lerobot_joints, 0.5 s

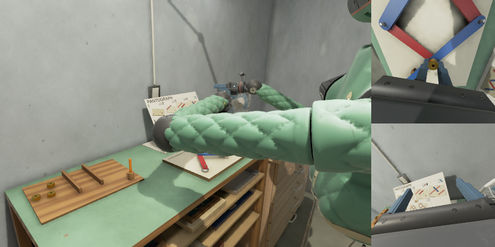R joints -28 57 47 127 49 -34 -145, 623 -668 1182, 100 -3 -7, -5 -97 -23, 110. L joints 78 -12 -88 88 -102 94 155, 544 -411 945, 0 0 -100, 83 -56 0, 23. Torso joints 685. Camera 308 676 1345, 35 -89 -28, -93 -37 0
{"right_j1.pos": -27.7, "right_j2.pos": 56.7, "right_j3.pos": 47.0, "right_j4.pos": 126.9, "right_j5.pos": 48.8, "right_j6.pos": -34.5, "right_j7.pos": -145.5, "right_grip.pos": 100, "left_j1.pos": 78.4, "left_j2.pos": -11.9, "left_j3.pos": -87.8, "left_j4.pos": 88.0, "left_j5.pos": -102.0, "left_j6.pos": 93.8, "left_j7.pos": 154.9, "left_grip.pos": 21, "t1.pos": 684.7}

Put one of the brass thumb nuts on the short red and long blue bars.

{"right_j1.pos": -27.7, "right_j2.pos": 56.7, "right_j3.pos": 47.0, "right_j4.pos": 126.9, "right_j5.pos": 48.8, "right_j6.pos": -34.5, "right_j7.pos": -145.5, "right_grip.pos": 100, "left_j1.pos": 78.2, "left_j2.pos": -11.9, "left_j3.pos": -88.0, "left_j4.pos": 87.9, "left_j5.pos": -102.2, "left_j6.pos": 93.6, "left_j7.pos": 154.8, "left_grip.pos": 0, "t1.pos": 684.7}
